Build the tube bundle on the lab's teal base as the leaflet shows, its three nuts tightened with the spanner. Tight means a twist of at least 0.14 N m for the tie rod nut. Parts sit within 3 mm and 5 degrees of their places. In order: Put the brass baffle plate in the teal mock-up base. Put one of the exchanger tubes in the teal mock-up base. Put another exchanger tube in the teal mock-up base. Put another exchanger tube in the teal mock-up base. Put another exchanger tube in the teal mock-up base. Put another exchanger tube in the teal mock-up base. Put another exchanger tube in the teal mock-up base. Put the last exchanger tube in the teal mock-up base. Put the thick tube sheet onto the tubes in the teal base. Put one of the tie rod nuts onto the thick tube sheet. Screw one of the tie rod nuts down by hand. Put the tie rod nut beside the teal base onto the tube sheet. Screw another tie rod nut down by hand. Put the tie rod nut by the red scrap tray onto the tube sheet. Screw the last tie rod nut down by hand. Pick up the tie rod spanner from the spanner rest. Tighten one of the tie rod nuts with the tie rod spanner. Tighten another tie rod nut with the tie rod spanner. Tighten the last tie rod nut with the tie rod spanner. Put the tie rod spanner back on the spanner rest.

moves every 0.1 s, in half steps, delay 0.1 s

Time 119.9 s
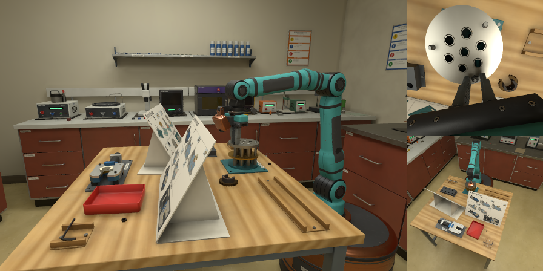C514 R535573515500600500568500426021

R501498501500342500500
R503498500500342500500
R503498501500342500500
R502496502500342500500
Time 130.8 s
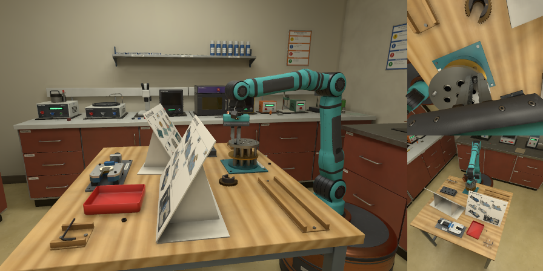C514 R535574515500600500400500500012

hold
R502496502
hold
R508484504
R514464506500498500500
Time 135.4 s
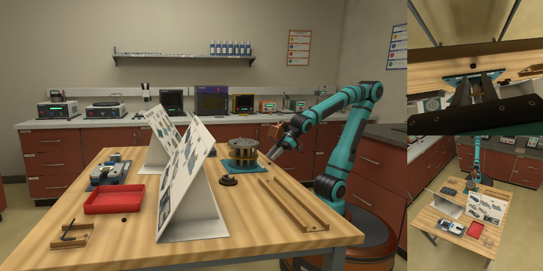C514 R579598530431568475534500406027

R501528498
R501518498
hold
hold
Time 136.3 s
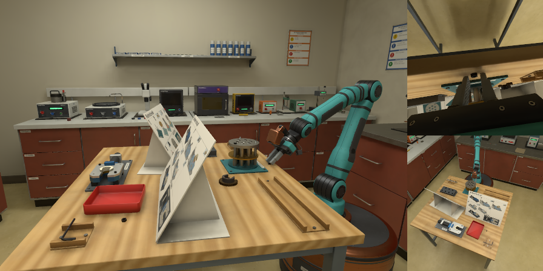C514 R579602530431568475534500406012

R502498501500500500500
R501486498
R501460498
R501428498
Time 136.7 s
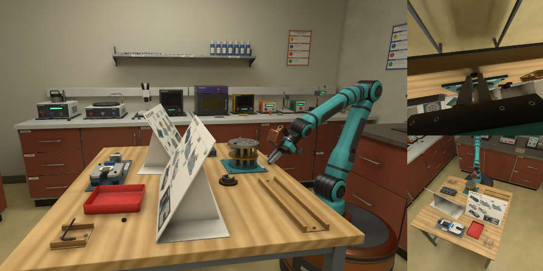C514 R579601530431568475534500406012

R500398500
R502378501
R502364501
R493362495501498498500
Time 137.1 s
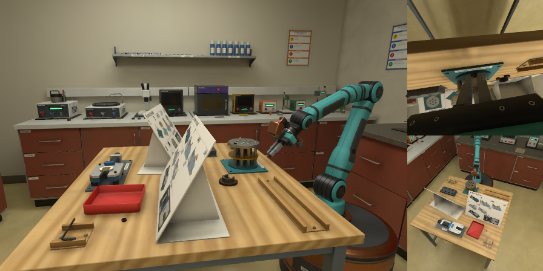C514 R579589530431568475534500406012

R479370486501496496500
R453392472501490496500
R424422453501480498500
R404454442499474502500
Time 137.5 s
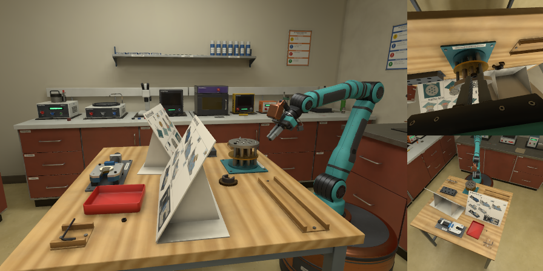C514 R576569528433569474536500407012

R398478438498472504500
R413500449498476505500
R439520465498484504500
R468528480
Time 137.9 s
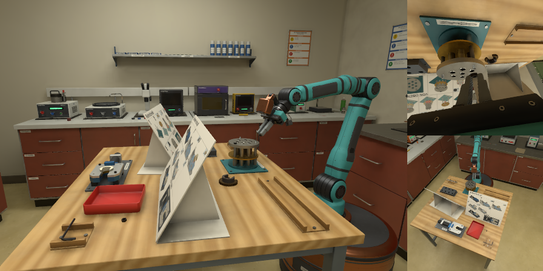C514 R562564520436569466548500412012

hold
hold
hold
R500500500
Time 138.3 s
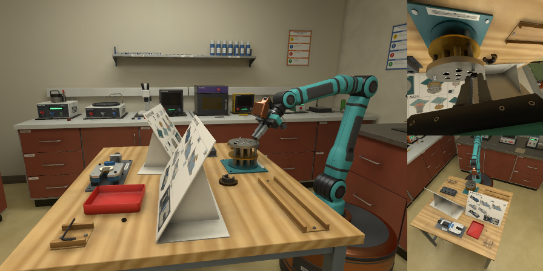C514 R557568517437568463551500414012

hold
hold
R504504500
R508510502
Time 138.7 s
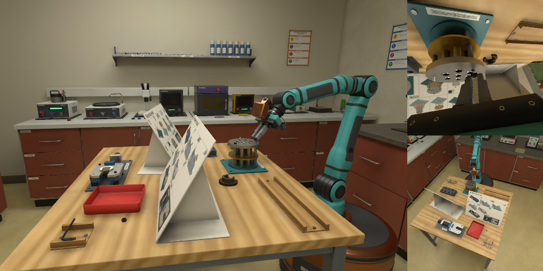C514 R557568517437568463551500414012

R508514502
R505514503
R503514502
hold
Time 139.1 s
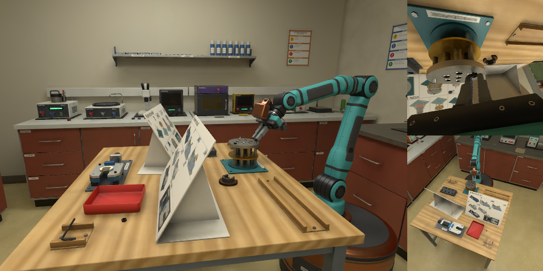C514 R558570518437568463551500414012

hold
hold
R500502500500500500510
hold
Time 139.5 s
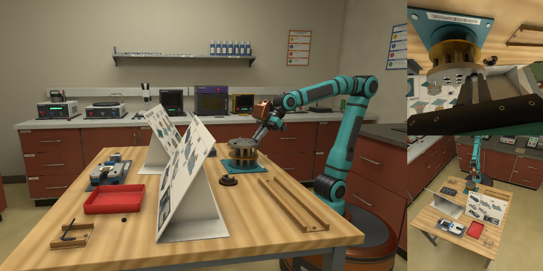C514 R558570518437568463551500414013

hold
hold
R505498499517484499500
R505498496546458497500
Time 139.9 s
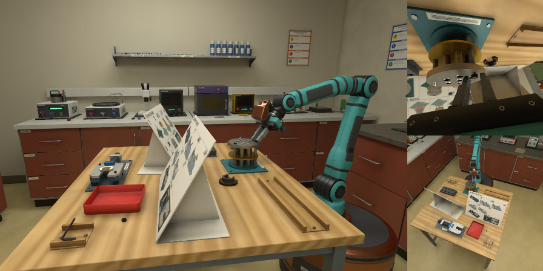C514 R558571518437568463551500414022

R506500494574428494500
R505500496589406491500
R507502498591394485500
R507502502586386482500
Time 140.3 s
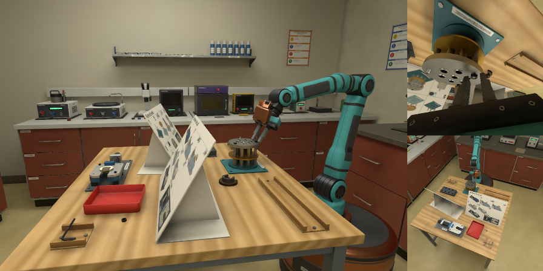C514 R558571517451582470577525442022

R507502503579380476500
R504502505570374470500
R503502506562370464500
R502502506552368458500
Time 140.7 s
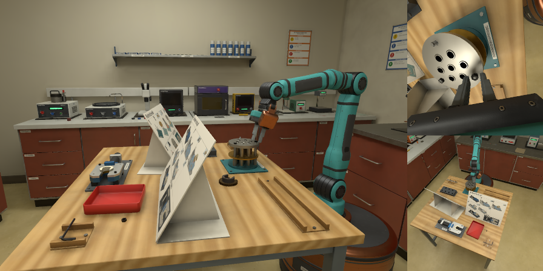C514 R559572517476596485596526510022

R501500506542368463500
R500500504529368475500
R502498504516388486500
R503498503505426494500
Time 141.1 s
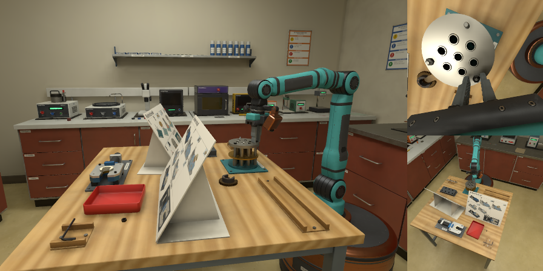C514 R559573518499600499563501578022

hold
hold
hold
R503496501500498500500
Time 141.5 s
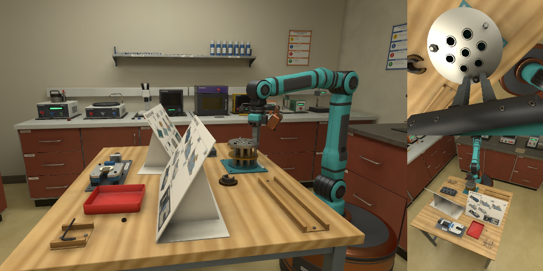C514 R559572518500600500549500587022

hold
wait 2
R502498503500500500478
hold
hold
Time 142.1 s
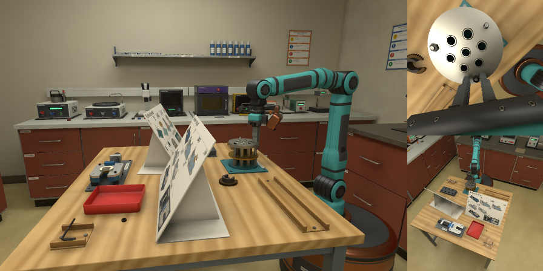C514 R559572518500600500549500587018

hold
R500498500500524500500
R500498500500568500500
R500498500500610500500
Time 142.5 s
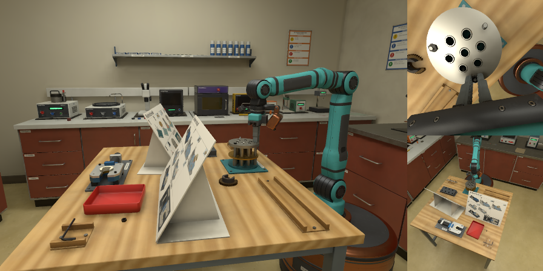C514 R559572518501600500553500585012

R500498500498638501500
R500498500499650501500
R501498498499654502500
R501498498499656502500
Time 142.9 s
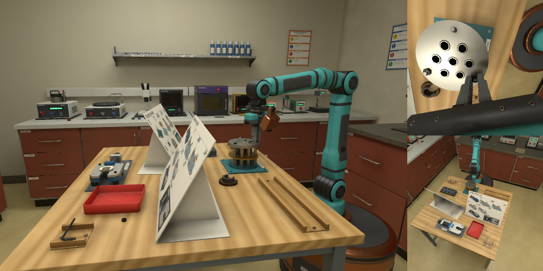C514 R559572518501600500591499541012

R500498498500656502500
R500498498500656502500
R500498498500656502500
R499498498501656502500
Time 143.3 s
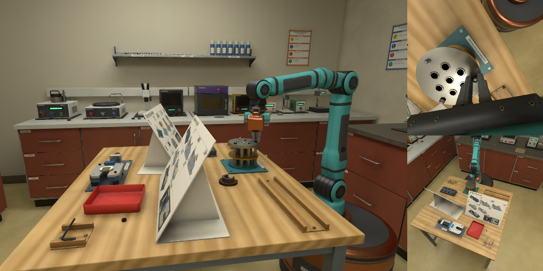C514 R559572518501600500593499462012

R499498498501656502500
R499498499500656503500
R498498499501656503500
R498498499501656503500
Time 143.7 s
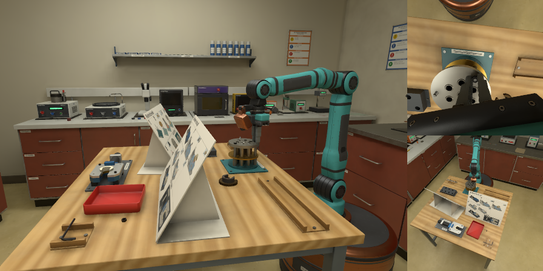C514 R559572518501600500537500407012

R500498500500656502500
R500498500500656502500
R500498498500656502500
R499498498501656502500
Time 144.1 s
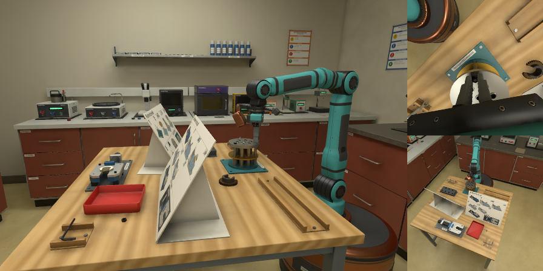C514 R559572518500600500458500409012

R499498498501656502500
R500498500500656500500
R500498500500656500500
R500498500499656502500
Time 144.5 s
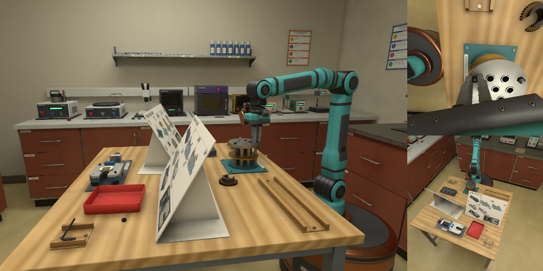C514 R559572518500600500405500469012

R500498500500656502500
R500498500500656502500
R500498500500640500500
R500498500500598500500
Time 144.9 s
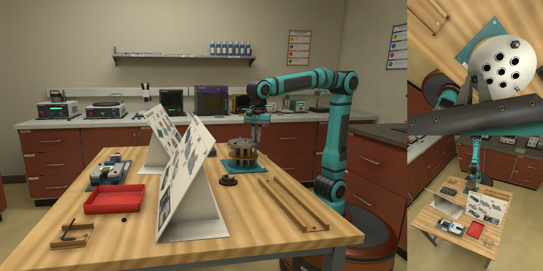C514 R559573518500600500417500556012

hold
hold
hold
hold
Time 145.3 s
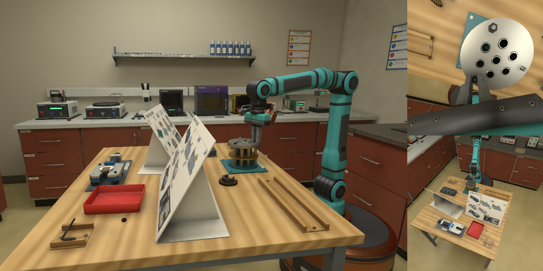C514 R559573518500600500439500579012

hold
R500498500499502502510
R500498500499502502509
hold
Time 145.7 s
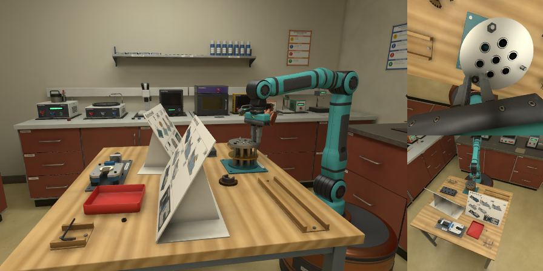C514 R559573518500600500440500580021

R502498501500500500500
R502496501500482500500
R502498501500440500500
R502498501500396500500
R504498501500364500500
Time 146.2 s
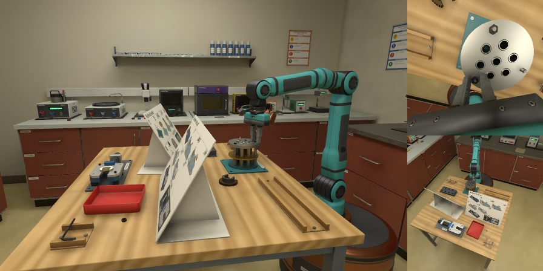C514 R559573518500600500434500575021

R503498500500350500500
R503496501500344500500
R503496501500342500500
R502496502500342500500
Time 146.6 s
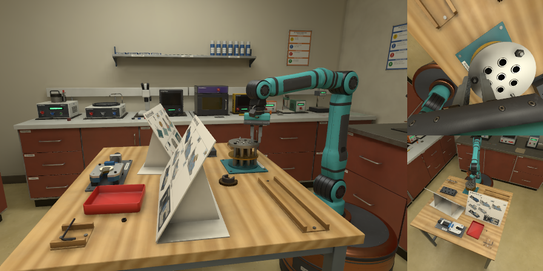C514 R559573518500600500401500511021

R502498502500342502500
R501498503499342502500
R503498502499342502500
R503498503500342500500
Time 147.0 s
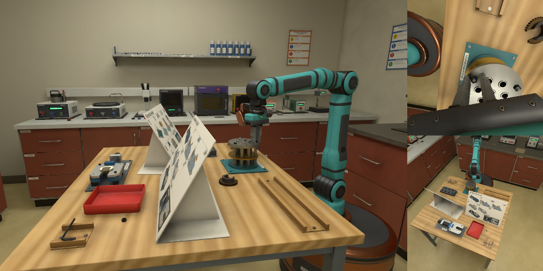C514 R559573518500600500425500434021

R503498500500342500500
R503498501500342500500
R502496502500342500500
R502496502500342500500
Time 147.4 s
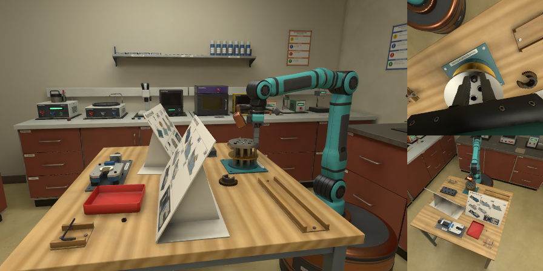C514 R559573518500600500508500400021

R502496502500342500500
R502498501500342500500
R502498501498342499500
R503498503499342499500
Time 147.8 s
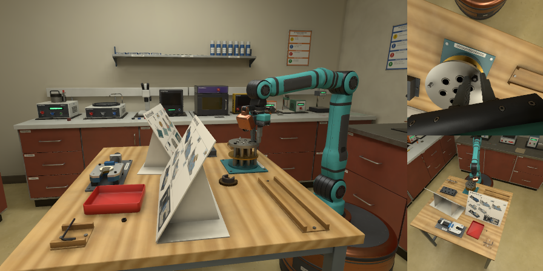C514 R559573518500600500572500431021

R502498503499342498500
R503498501500342500500
R502496502500342500500
R502496500500342500500
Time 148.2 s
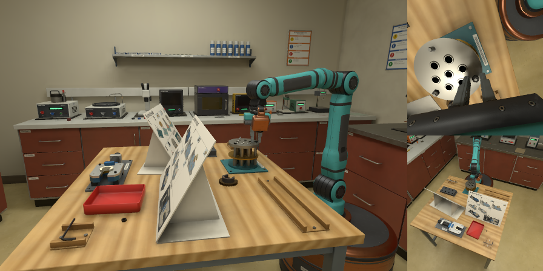C514 R559573518500600500599500517021

R501496502500342500500
R502498501500352500500
R502498501500392500500
R503498500500436500479
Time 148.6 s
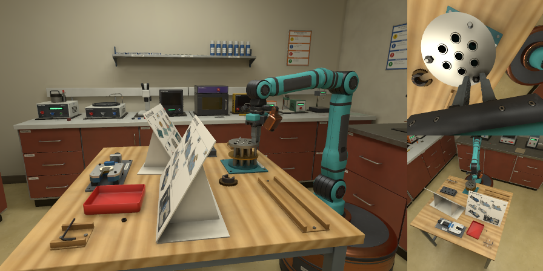C514 R559573518500600500563500578021

hold
hold
hold
R502498499500510500500
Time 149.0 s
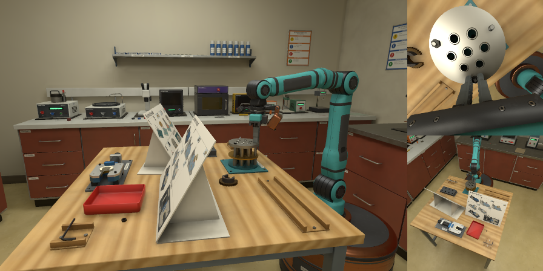C514 R559573518500600500539500592012

R502498499500552500500
R502498499500596500500
R502498499500632500500
R502498499498650501500
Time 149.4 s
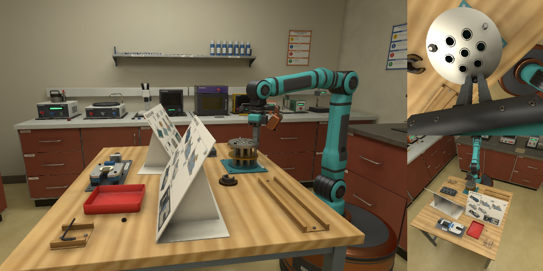C514 R559573518500600500555500583012

R501498499499658501500
R501498498499660502500
R501498498499660502500
R500498498500660502500
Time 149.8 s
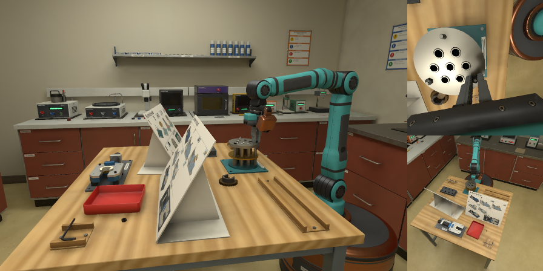C514 R559573518501600500598499520012

R500498498500660502500
R500498498498660502500
R499498498499660503500
R499498498500662503500
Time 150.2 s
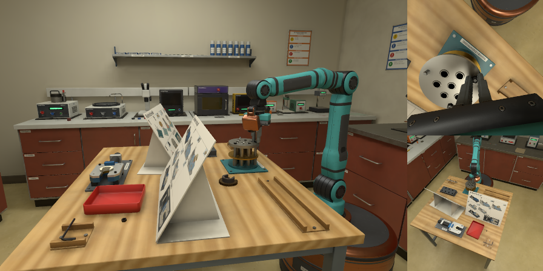C514 R559573518501600500581500441012

R499498499500662503500
R498498499501662503500
R499498497499660502500
R498498498500660502500
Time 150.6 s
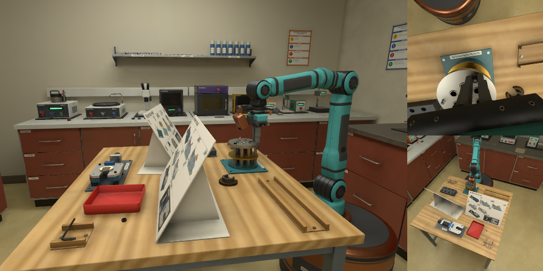C514 R559573518501600500511500401012

R498498498500660502500
R497498499501660502500
R499498498501660502500
R500498500501660502500
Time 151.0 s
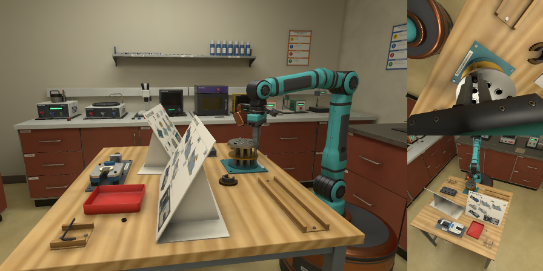C514 R559573518501600500427501432012

R500498500500660503500
R500498500499662502500
R500498500500662502500
R500498500500662502500
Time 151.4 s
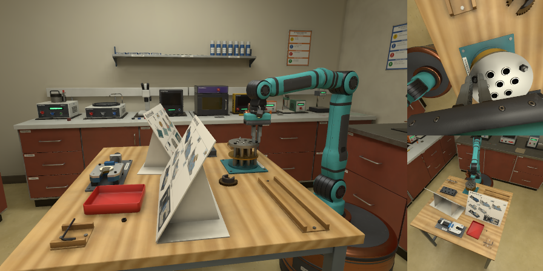C514 R559573518500600500400500498012

R500498500500656500500
R500498500500618500500
R500498500500574500500
hold
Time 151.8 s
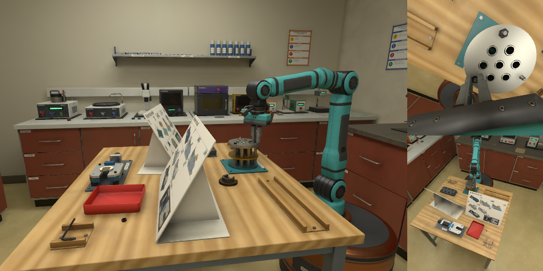C514 R559573518500600500429500570012

hold
hold
hold
R500498500499502502510
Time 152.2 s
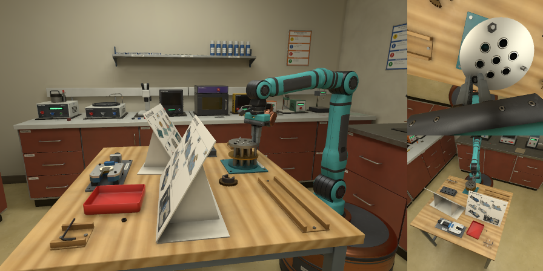C514 R559573518501600500439500580012

R500498500499500502509
hold
hold
R503496502500496500500
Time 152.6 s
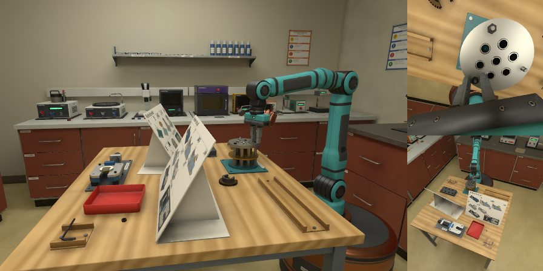C514 R559573518500600500439500580021

R503496502500460500500
R502496501500414500500
R502498501500374500500
R503498500500354500500
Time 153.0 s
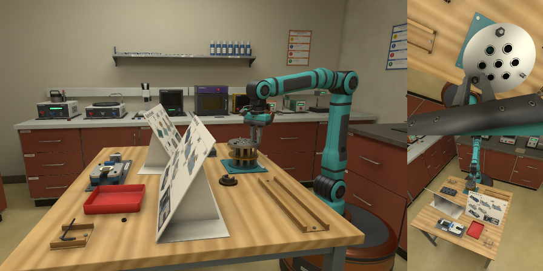C514 R559573518500600500423500563021

R503498501500346500500
R503498501500344500500
R502496502500342502500
R502496502500342502500
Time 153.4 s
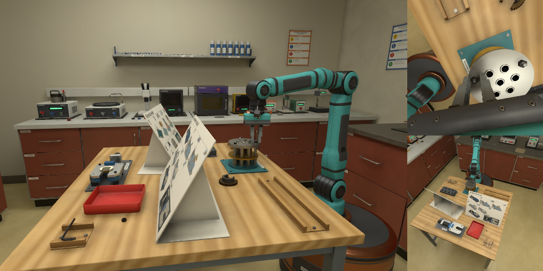C514 R559573518501600500402501478021

R503496503500342502500
R504498502500342500500
R502498501500342500500
R501498501500342500500
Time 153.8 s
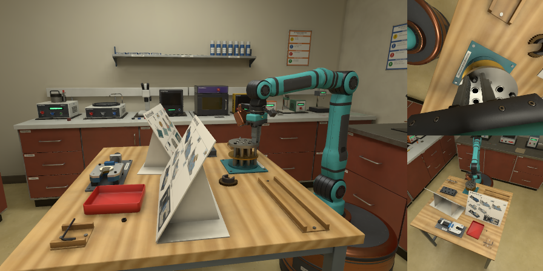C514 R559573518500600500441500419021

R501498502500342500500
R503498501500342500500
R502498502500342500500
R502496502498342500500
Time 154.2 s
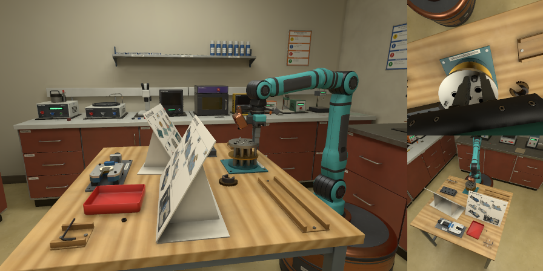C514 R559573518500600500530500405021

R503496503498340499500
R503496502498340499500
R503498503500342500500
R503498500500342500500
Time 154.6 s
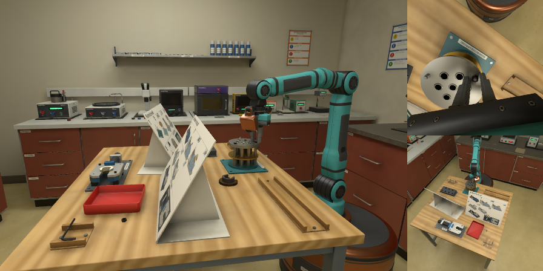C514 R559573518500600500591500459021

R501498502500342500500
R502498502500342500500
R502498502500342500500
R502498500500342500500
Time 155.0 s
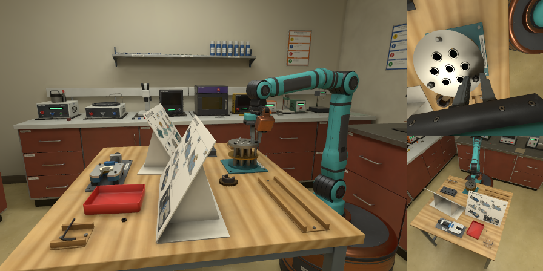C514 R559573518500600500592500539021

R502496501500344500500
R502496501500374500500
R501496501500420500479
hold
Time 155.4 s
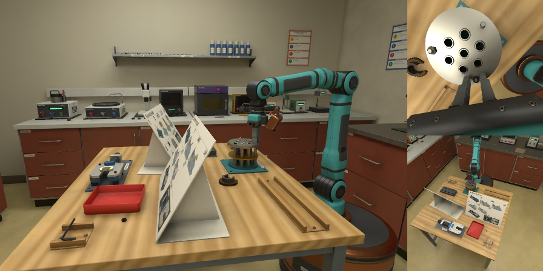C514 R559573518500600500549500587021

hold
R500498500500496500500
R500498500500500500500
R500498500500532500500
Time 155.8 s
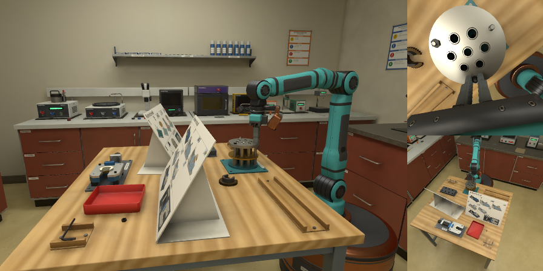C514 R559573518500600500539500592012

R500498500500578500500
R500498500500620500500
R502498499500646500500
R502498499498656501500
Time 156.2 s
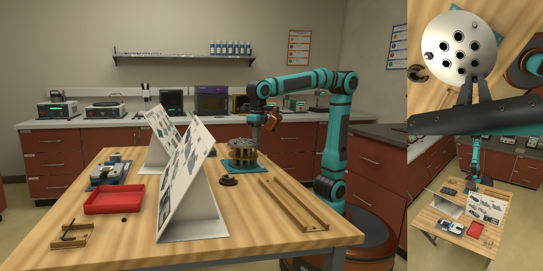C514 R559573518501600500570499571012

R501498498500660503500
R501498498499660502500
R501498498499660502500
R500498498500660502500
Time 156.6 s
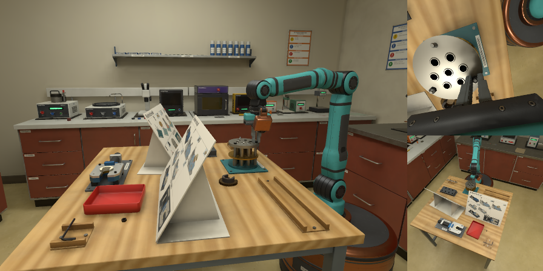C514 R559573518501600500600499497012

R500498498500660502500
R499498498501660502500
R499498498499660503500
R499498499500662503500
